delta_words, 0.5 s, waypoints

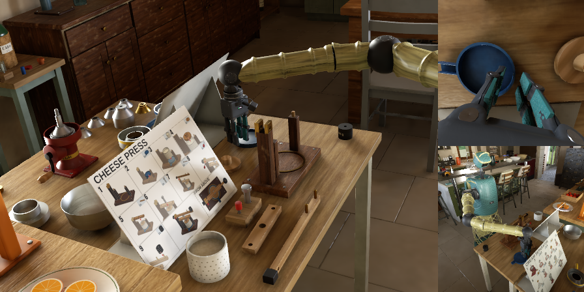R -31 884 1663, 0 100 0, -76 0 -65, 32. Camera 1681, -5 48 88, 99 11 0

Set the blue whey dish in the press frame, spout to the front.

R down 13 away 1 tipaway 0
